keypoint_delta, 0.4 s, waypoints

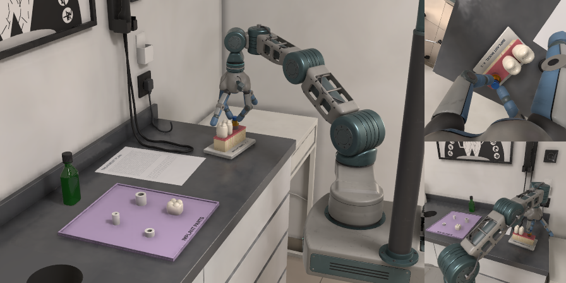R 68 729 1933, 0 100 0, -81 -1 59, 15, tips 0 -17 156, 123 0 138, 0 18 157, -123 0 138. Camera 837, 0 39 92, 100 1 0

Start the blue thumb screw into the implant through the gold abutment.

R500501501491499526510499472t500503499i500500500m500499500r500500500
